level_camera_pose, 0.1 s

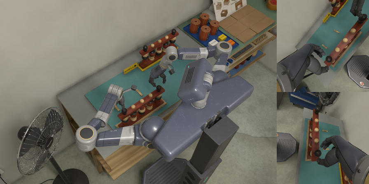R 141 1379 1033, 24 97 -4, -96 23 -17, 43, tips 15 18 125, 24 75 125, 6 75 125, -10 40 66, -21 40 59. L -83 1362 853, 21 95 -24, 28 -29 -92, 43, tips 15 -18 125, 23 -75 125, 6 -76 126, -10 -40 66, -21 -39 60. Base. Camera 1650, 1 82 57, 100 -1 0
R535845508524597496404523483043t500500500i500500500m500500500r500500500l500500500 L479841463521595476528471408043t500500500i500500500m500500500r500500500l500500500 B500500500

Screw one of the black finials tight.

R535845508528596503407527475043 L480843464519595473536468412044t500501500i500499500
